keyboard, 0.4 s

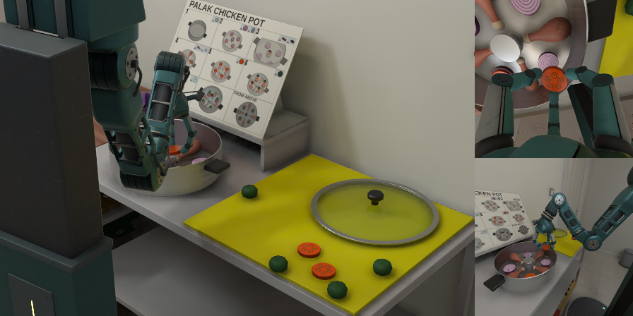R -160 859 1737, 2 99 -10, 15 -10 -98, 44, tips 0 -31 152, 26 15 152, -26 15 152. Base. Camera 978, 0 46 89, 100 -1 0

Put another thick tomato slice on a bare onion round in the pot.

> a13 r1 w11 q1 x15 middle -1 -1 0
